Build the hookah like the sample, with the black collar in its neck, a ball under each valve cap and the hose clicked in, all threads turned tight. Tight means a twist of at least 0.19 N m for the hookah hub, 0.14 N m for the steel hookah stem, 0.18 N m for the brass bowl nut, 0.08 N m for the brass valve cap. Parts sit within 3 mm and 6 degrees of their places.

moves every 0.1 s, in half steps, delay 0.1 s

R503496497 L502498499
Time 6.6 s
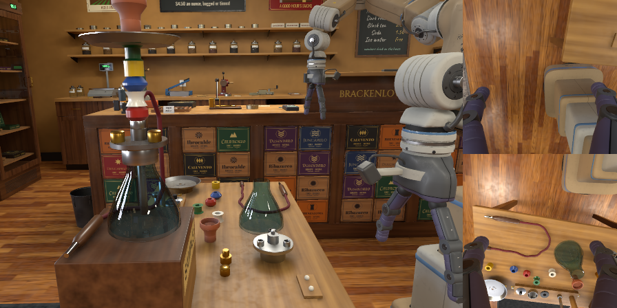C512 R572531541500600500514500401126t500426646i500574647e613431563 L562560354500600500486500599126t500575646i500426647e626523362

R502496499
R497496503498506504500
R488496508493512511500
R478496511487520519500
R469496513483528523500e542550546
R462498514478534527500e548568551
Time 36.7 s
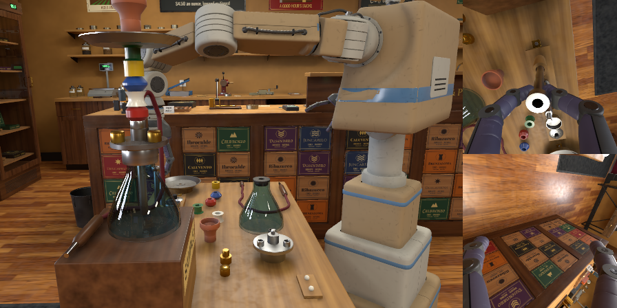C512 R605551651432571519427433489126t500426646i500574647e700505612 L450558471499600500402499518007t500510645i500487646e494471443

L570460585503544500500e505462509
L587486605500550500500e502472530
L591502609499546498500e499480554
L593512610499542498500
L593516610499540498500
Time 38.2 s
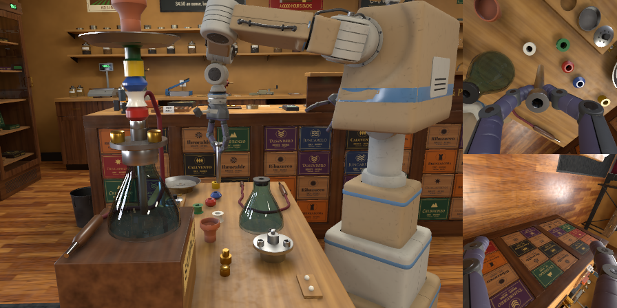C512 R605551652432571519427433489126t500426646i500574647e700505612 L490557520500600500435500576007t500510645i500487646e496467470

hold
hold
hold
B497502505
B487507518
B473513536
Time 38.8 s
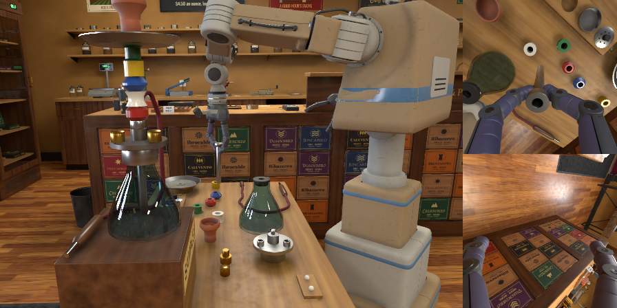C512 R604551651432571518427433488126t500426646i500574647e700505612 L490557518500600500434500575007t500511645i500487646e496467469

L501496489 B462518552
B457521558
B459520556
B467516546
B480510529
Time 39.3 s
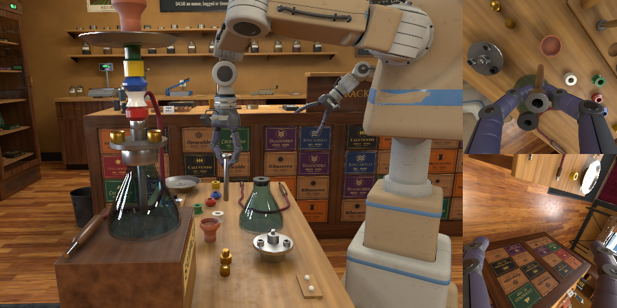C512 R586550625430571506430433475126t500426646i500574647e688504606 L498557474500600501421500562007t500510645i500487646e511466430

hold
hold
hold
hold
hold
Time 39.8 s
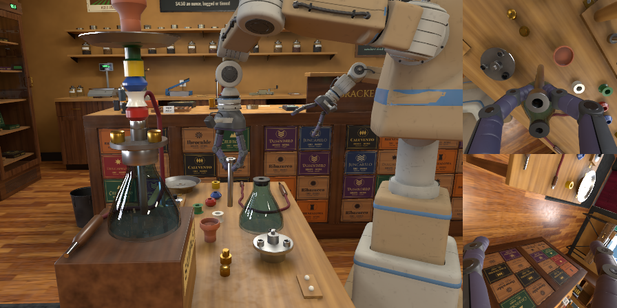C512 R582551622430571503431433473126t500426646i500574647e684505605 L500557468500600500419500559007t500510645i500487646e517467420

hold
hold
hold
hold
hold
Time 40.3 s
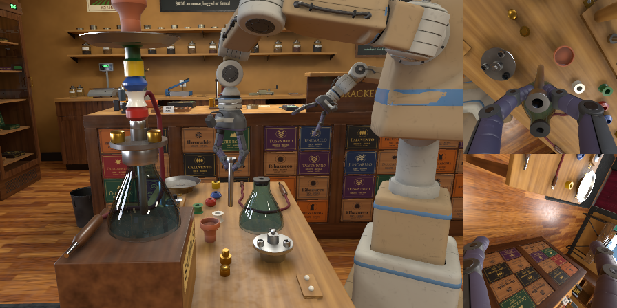C512 R582551621430571503431433473126t500426646i500574647e684505604 L500557467500600500419500559007t500510645i500487646e517467420

R493504470507490505500t500504500i500496500 L518482519500508500500
R479512439515480508500t500512500i500488500 L538466544500518500500e508472540
R466522408520468512500t500512500 L560450570500530500500e516454562
R458526389526462515500t500510499i500490499 L574442584498536501500e524452577
R454528379528458518500t500507500i500490500 L578444591500536500500t500468479i500548461e530456585
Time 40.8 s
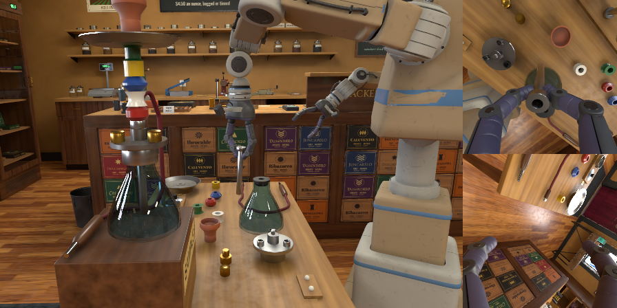C512 R577555608425567499441433455108t500437646i500562647e684509602 L508550478500600500430500571007t500510645i500487646e519461427

R456530374528458518500t500505500i500489500 L574454587499534498500e537456584
R455530370530458519500t500505500i500488500 L560474567502528499500e533470569
R454528371530458519500t500506500i500489500 L540494544502520499500
R453528374530460517500t500507500i500496500 L518502519
R453528374530460517500t500508500i500495500
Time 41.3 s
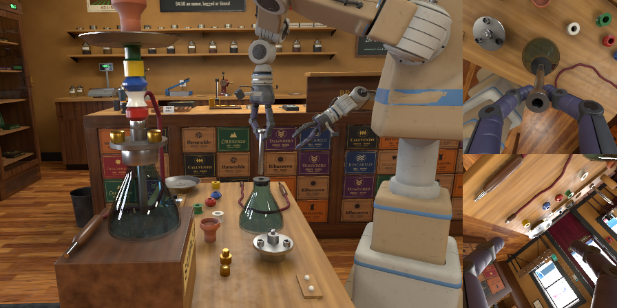C512 R564564572418555484478444420082t500448646i500546647e676531590 L523543496500600500449500586007t500511645i500487646e526453446

R454530371531460518500t500508500i500496500
R456528372530460519500t500501500i500499500
R458528373530460517500t500506500i500484498
R455528373530460517500t500501500i500498500
R455528373531462518500t500502500
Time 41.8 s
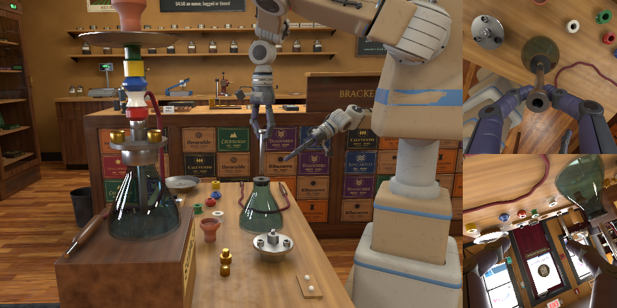C512 R551572539419549469516467407063t500456646i500536646e663544575 L523543496500600500449500586007t500511645i500487646e526453446

R457526376531464518500t500501500
R457526376533464517500
R461524389530468517500
R470518412524474513500
R481512437518482509500
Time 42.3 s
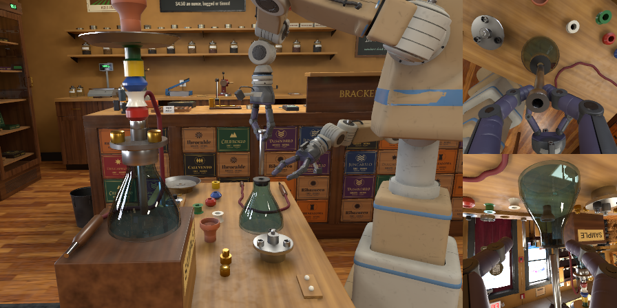C512 R541578510422547457546496411067t500457646i500541647e648549561 L523543496500600500449500586007t500511645i500487646e526453446

R491506468508490503500
hold
R503498500500500500500
R503498500
hold
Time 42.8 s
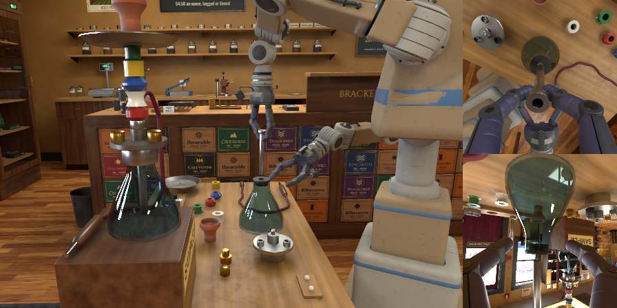C512 R539579505424547456550500413067t500457646i500541647e645549560 L523543496500600500449500586007t500511645i500487646e526453445

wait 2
R501498502 L503496500
hold
R501498502
L504498499
hold
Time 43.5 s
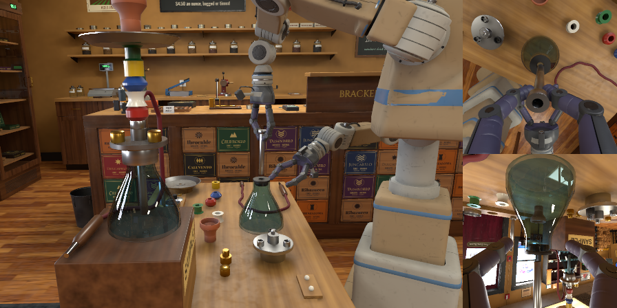C512 R539580506424547456550500413067t500457646i500541647e645549560 L523543496500600500449500586007t500511645i500487646e526453446

hold
R480506486
R458512473
R447514466
R450514469
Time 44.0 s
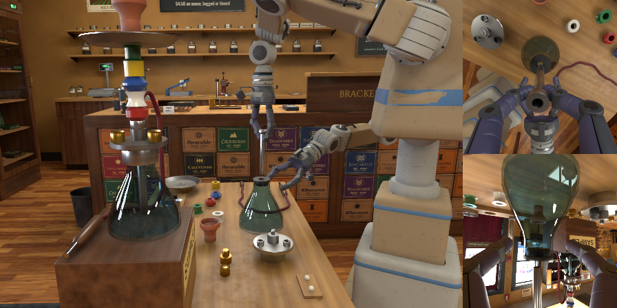C512 R532582501424547456550500413068t500457646i500541647e638548555 L523543496500600500449500586007t500511645i500487646e526453446

R457512474
R466510479
R481504487 L503496500
hold
R502498499
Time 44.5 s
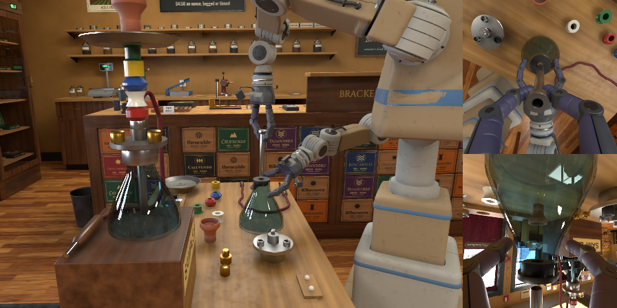C512 R524585497424547456550500413068t500457646i500541647e631547550 L523543496500600500449500586007t500511645i500487646e526453446

hold
hold
Rt500506500i500494500
Rt500512500i500488500
Rt500512500
Rt500508499i500487498
